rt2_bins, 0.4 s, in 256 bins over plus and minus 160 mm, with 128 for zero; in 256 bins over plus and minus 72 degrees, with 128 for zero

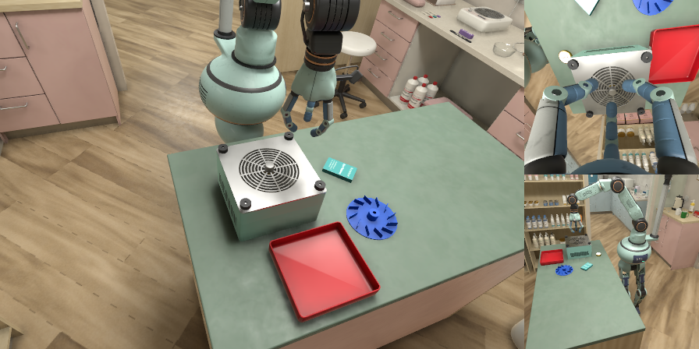R -94 -537 1119, 1 1 -100, -59 -81 -1, 40, tips 0 -31 147, 23 13 147, -23 13 147. Base. Camera -414 -1019 1560, 29 61 -74, 93 -35 7

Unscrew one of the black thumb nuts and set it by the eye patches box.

0 105 114 123 128 128 83 246 128 139 123 112 118 120 144 119 120 128 128 128
